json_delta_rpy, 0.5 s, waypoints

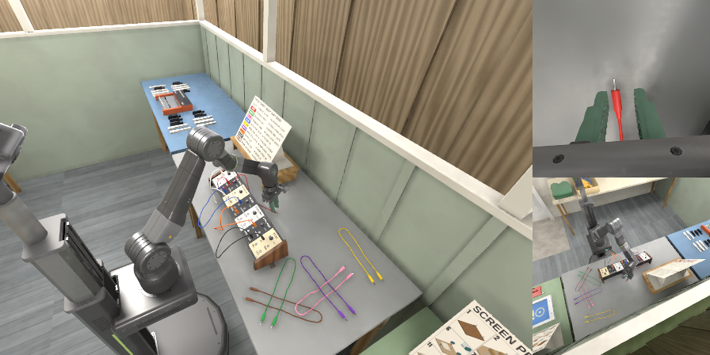R 644 103 46, 11 -18 -98, -87 -50 0, 26. Base. Camera 164 -660 1012, 37 66 -65, 88 -47 2

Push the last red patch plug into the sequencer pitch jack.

{"arm": {"position": {"x": 2.0, "y": 9.8, "z": -31.4}, "rotation": {"roll": 6.9, "pitch": 3.9, "yaw": 2.8}, "grip": 0.19}, "base": {"forward": 0.1, "left": 0.1, "turn_left": 0.0}}
